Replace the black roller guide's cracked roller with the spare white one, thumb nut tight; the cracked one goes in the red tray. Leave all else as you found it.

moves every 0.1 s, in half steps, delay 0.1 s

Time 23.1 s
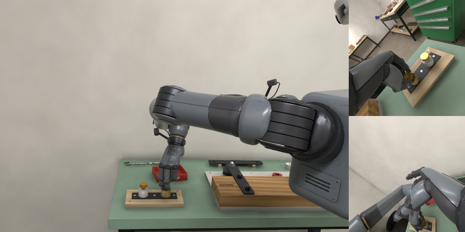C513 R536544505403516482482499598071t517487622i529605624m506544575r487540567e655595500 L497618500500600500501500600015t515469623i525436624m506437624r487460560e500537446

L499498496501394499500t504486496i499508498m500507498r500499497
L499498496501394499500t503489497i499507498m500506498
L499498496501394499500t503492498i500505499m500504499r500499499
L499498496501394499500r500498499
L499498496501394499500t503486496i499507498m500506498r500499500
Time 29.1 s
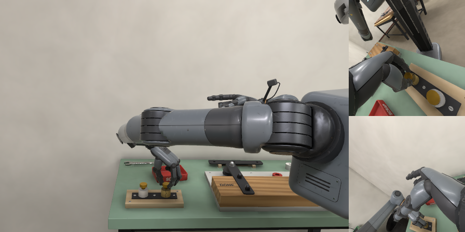C513 R536545505403516482482499598071t517487622i529605624m506544575r487540567e655595499 L497618499499600500404499527015t516469623i525436624m506437624r486457557e491544430

L501498496503392497500t505479493i499511497m500509497
L501496496501392499500t504482494i499509497m500508497
L501498496501392499500t503485496i499508498m500506498
L503498497503396497500t503488497i499507498m500506498
L503498497503406497500t502490497i499506498m500505498
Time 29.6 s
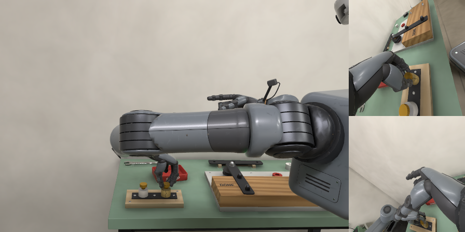C513 R536544505403516482482499598071t517487622i529605624m506544575r487540567e655595500 L497618499499600499427499432017t517469623i525435625m506436624r486457557e484540404

L504498499503424497500t501496499i500502499m500502499
L504498499501446499500t500500499i500499500m500499500
L503498500501484499500t500501500m500499500
L501498499500522500500t500502500i500498500m500499500
L499498499499548501500t500502500i500498500m500498500
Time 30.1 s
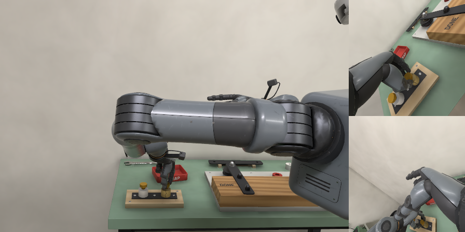C513 R536544505403516482482499598071t517487622i529605624m506544575r487540567e655595500 L497618499500600500473500404021t516471623i525433625m506434625r486457557e484533397

L497500500500568500500t500505500i500495500m500495500r500501502
L500502500500586500500r500501505
L500500500500600503500i500498500m500496500r500501505
L500500503500606503500i500501500m500499500r500501506
L499500504499606501500m500501500r500501505
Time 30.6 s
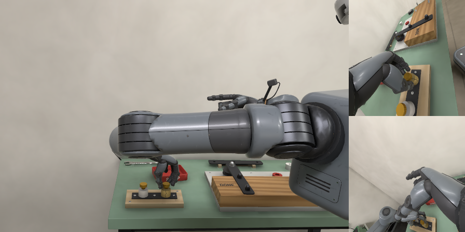C513 R536544504403516482482499598071t517487622i529605624m506544575r487540567e655595500 L497618498500600500414500450030t516476623i526428625m506429625r487459561e485543411

L500500503499606501500r500501504
L499500501500608503500
L499500501499608504500r500500501
L500500503499606504500r500500501
L500500503499606504500
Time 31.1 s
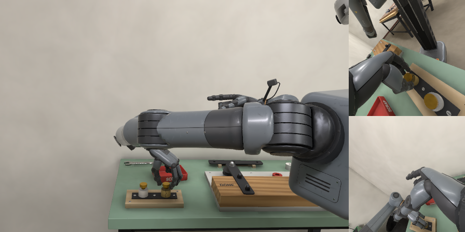C513 R536544505403516483482499598071t517487622i529605624m506544575r487540567e655595499 L497618499502600501412501547029t516476623i526430625m506430625r487460566e494545436

L499500501500608506500e533470558
L499498501500608506500
L499498501500608506500
L500500500500606506500
L501500501500608506500
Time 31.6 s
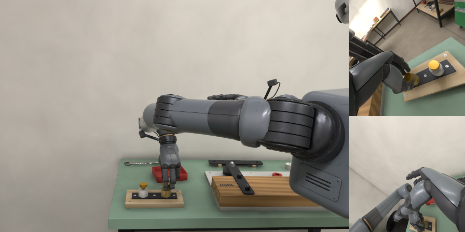C513 R536544505403516482482499598071t517487622i529605624m506544575r487540567e655594499 L497618500501600500483500599029t516476623i526430625m506430625r487460567e500538446

L500498500499606504500
R500498500 L500498500500606503500t500498500i500503500m500503500
L501498501500600503500t500496500i500505500m500505500
L503498500499592501500i500505500m500505500
L501500499499576501500t500496500i500505500m500505500
